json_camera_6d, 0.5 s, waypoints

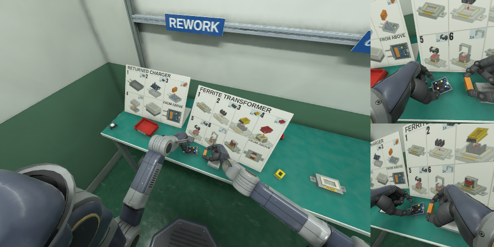R 101 142 660, -68 17 71, 45 -67 60, 14, tips 14 26 124, 16 67 125, 7 45 63, -10 43 56, -22 42 51. L 16 121 701, 41 63 66, -6 74 -67, 20, tips 15 -22 124, 15 -71 126, 7 -44 74, -10 -40 66, -22 -39 59. Base. Head 14 48. Camera 642, 0 -67 -75
{"right": {"position": [0.101, 0.142, 0.660], "rotation": [-0.577, -0.723, -0.380, 0.446, -0.669, 0.595], "gripper": 0.014, "thumb": [0.014, 0.026, 0.124], "index": [0.016, 0.067, 0.125], "middle": [0.007, 0.045, 0.063], "ring": [-0.010, 0.043, 0.056], "little": [-0.022, 0.042, 0.051]}, "left": {"position": [0.016, 0.121, 0.701], "rotation": [0.911, -0.232, -0.340, -0.059, 0.744, -0.666], "gripper": 0.020, "thumb": [0.015, -0.022, 0.124], "index": [0.015, -0.071, 0.126], "middle": [0.007, -0.044, 0.074], "ring": [-0.010, -0.040, 0.066], "little": [-0.022, -0.039, 0.059]}, "base": [0.000, 0.000, 0.000], "head": [0.243, 0.839]}

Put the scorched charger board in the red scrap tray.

{"right": {"position": [0.101, 0.142, 0.660], "rotation": [-0.577, -0.723, -0.380, 0.446, -0.669, 0.595], "gripper": 0.000, "thumb": [0.016, 0.036, 0.122], "index": [0.016, 0.058, 0.123], "middle": [0.007, 0.045, 0.063], "ring": [-0.010, 0.043, 0.056], "little": [-0.022, 0.042, 0.051]}, "left": {"position": [0.024, 0.130, 0.710], "rotation": [0.911, -0.225, -0.346, -0.066, 0.748, -0.661], "gripper": 0.020, "thumb": [0.015, -0.022, 0.124], "index": [0.015, -0.071, 0.126], "middle": [0.007, -0.043, 0.074], "ring": [-0.010, -0.040, 0.066], "little": [-0.021, -0.039, 0.059]}, "base": [0.000, 0.000, 0.000], "head": [0.241, 0.840]}
